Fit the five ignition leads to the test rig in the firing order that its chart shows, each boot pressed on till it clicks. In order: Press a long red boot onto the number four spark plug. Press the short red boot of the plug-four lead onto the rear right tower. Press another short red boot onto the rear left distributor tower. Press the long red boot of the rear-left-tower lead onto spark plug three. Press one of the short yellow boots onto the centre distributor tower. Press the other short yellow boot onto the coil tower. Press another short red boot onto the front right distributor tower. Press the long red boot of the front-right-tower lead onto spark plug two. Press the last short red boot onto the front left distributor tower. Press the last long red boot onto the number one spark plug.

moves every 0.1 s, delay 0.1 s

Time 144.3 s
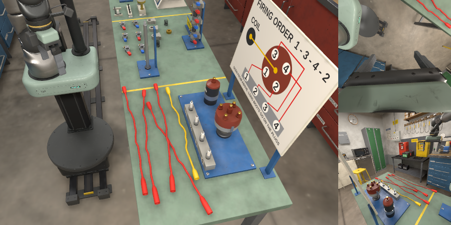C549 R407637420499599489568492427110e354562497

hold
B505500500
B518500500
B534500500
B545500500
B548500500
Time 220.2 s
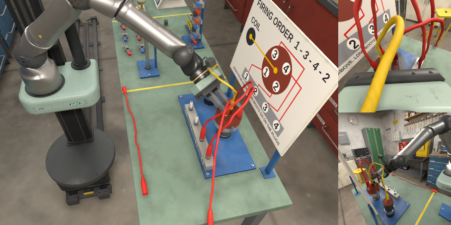C549 R548664397562551440431499427017e434591450

R500511500
R499511500
R499513500
R499516500
R499516500500500501500
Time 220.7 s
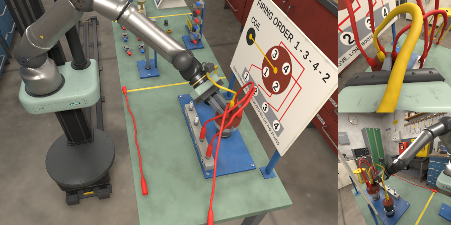C549 R548669397563550440431499427017e436593451

R499516500
hold
R499508500
R499504500
R499500500
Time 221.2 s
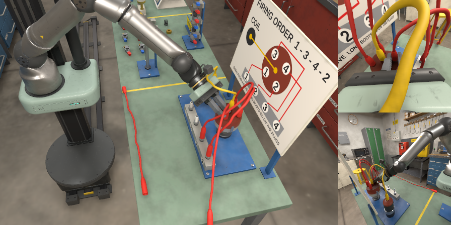C549 R548671397563548440431499427017e437594451

R499497500
R499496500
hold
hold
R499499500
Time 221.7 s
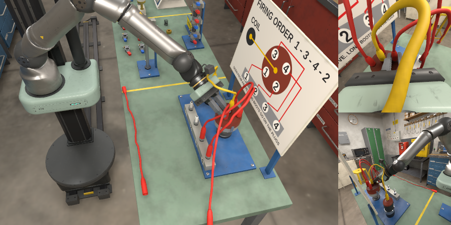C549 R548671397563551441431499427017e436594450

hold
hold
hold
R500500500
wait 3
R500500500500500500510
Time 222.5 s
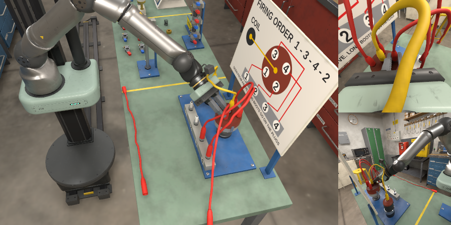C549 R548671397563550440431499427017e436594450

R500500500500500500507
hold
hold
R498499502
R491494507502500502500
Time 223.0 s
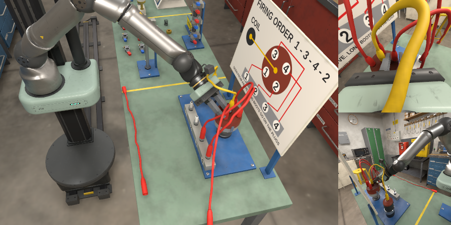C549 R548671397563550440431499427024e436594450

R482490510503500505500
R471489509505498509500
R465492504505495513500
R463496491503492515500
R466502478500490515520
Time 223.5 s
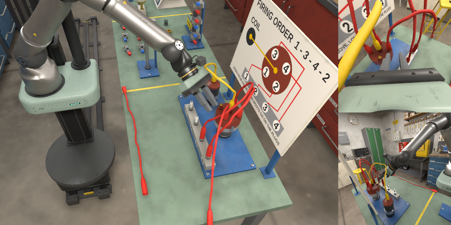C549 R534666401557563447436494424024e426584448

R471507465498488513500
R475510458496487512500
R478513453494487511500
R482513453493486510500
R486512454493486510500
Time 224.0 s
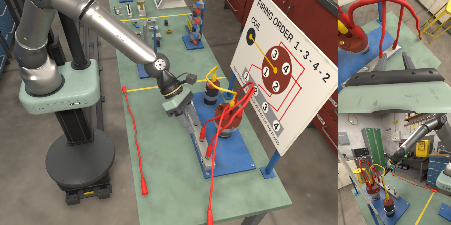C549 R519671380552573455459475412044e416581433

R489511455492485509500
R492511458491485508500
R496510461491485507500
R500511463491485507500
R503512461491485506500
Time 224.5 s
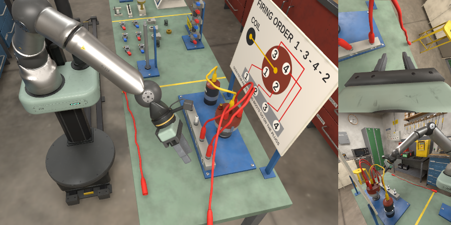C549 R514677357552575458489457410044e411589414

R507514460491485506500
R509517458491485506500
R511520458491485505500
R513521459490485505500
R514520467491486504500
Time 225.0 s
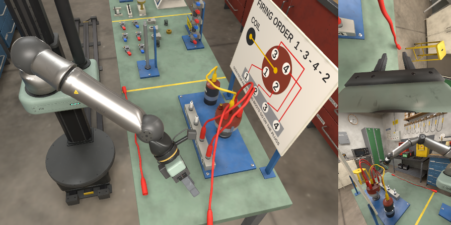C549 R518686334554574461520444420044e409608394

R513518476492488503500
R509513485493491503500
R507508494496494502500
R504503498498497500500
R501501499
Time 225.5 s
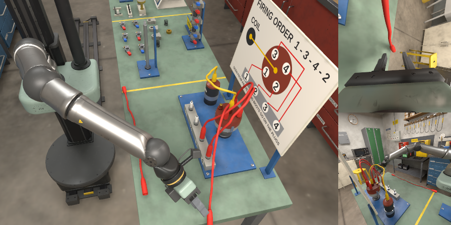C549 R523693325556574463537437431044e412625386

hold
hold
R501501500499498502484
R502502500499495504500
R504503501498493507500
R504504500497492508500
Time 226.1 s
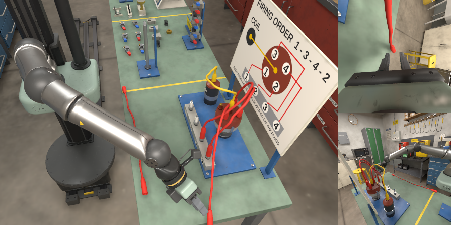C549 R524694325556575464541437434028e413627386

R506506500497491509500
R507509498497491509500
R510514497498493506500
R511516495
R508515495
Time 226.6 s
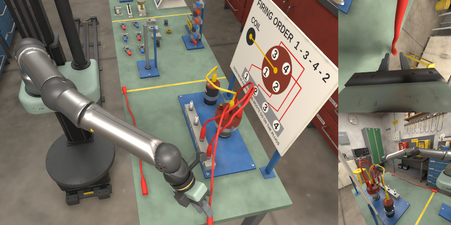C549 R527698324550581469560442445028e421638388

R505510497
R503504499
hold
hold
R500500500500500500472
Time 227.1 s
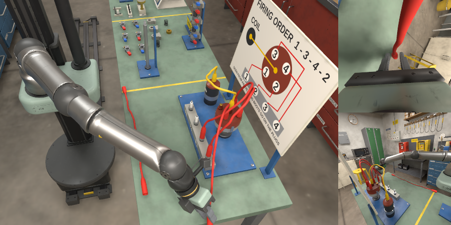C549 R530703322549581469560442445028e426645390

hold
R500500500
hold
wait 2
R499491502
R497481507502501500500
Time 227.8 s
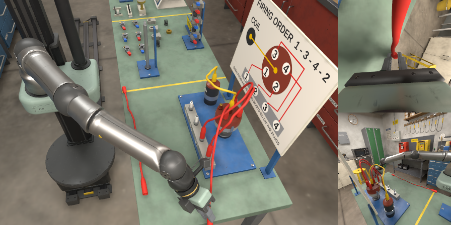C549 R530703322549581469560442445017e426645390

R493474517505502500500
R490474528508503499500e477464492
R487474538510504499500e473461493
R485477544512505500500e474462497
R485481547512505500500
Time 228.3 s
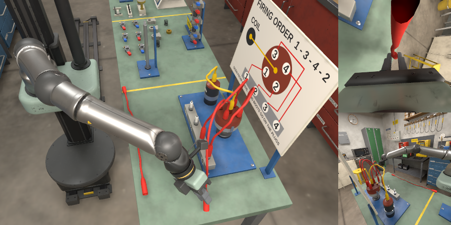C549 R526690334550583475556447436017e416628388

R485482549512505499500
R486483549512505499500
R488484550513505499500
R491485551513505499500
R493486552513505499500e488482506
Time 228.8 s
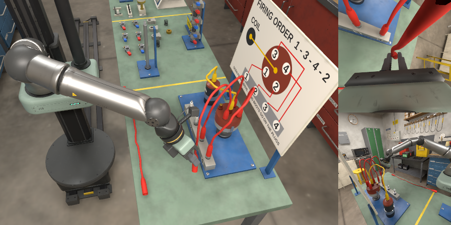C549 R519680361550586489548462421017e405609390

R496487552514505499500
R499489552515505499500
R502490554515506499500
R505492553515506499500
R509495548515506499500
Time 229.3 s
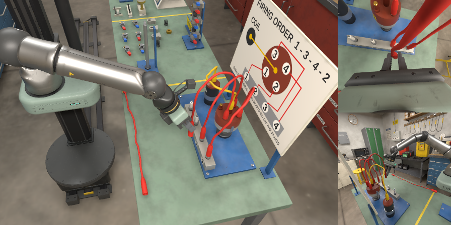C549 R518674389552585505537483409017e400600395

R512498541513505499500
R513502528510504499500
R512503516506503499500
R508502506503501500500
R502501503501500500500
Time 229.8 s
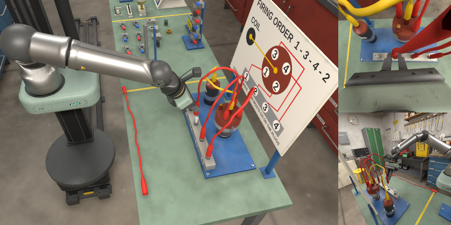C549 R524673408555581518528502404017e405601397

hold
R500500499
hold
R500501500
R500504500
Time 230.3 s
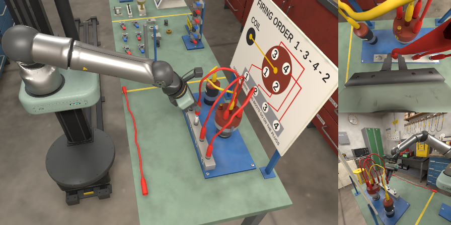C549 R525673409555581519528503404017e406601397

R501508499499499500500
R501510500
R500510500
R499511500
R500511500
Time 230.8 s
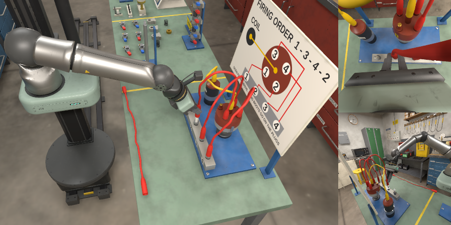C549 R525677409555581519529502404017e407603396

R500511500
R500510500
R500512499
R500513500
R500515500
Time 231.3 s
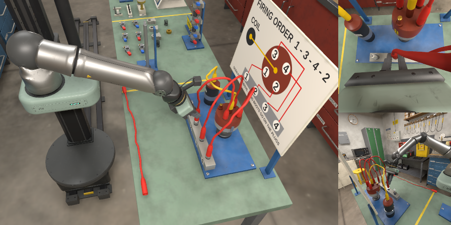C549 R525682409555581519529502404017e408604396

R501517500
R501513500
R500510500
R500507500
R500504500
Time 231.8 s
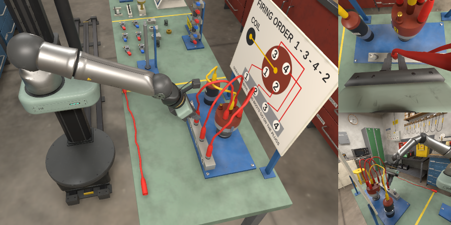C549 R525685409557580519529502404017e408605395

R500501500
R500498500e500501499
R501497500
hold
hold
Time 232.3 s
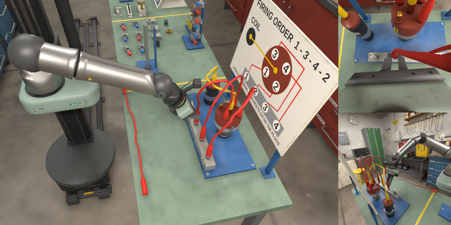C549 R525685409555582519529502404017e408606395

R500500500500500500500
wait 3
R500500500500500500510
R500500500500500500507
hold
hold
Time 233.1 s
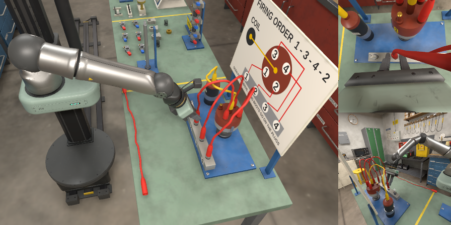C549 R525685409555582519529503404024e408606395

R497497499500501500500
R491490497501504502500
R482484496503507505500
R471480498504510508500
R464480502505512510500
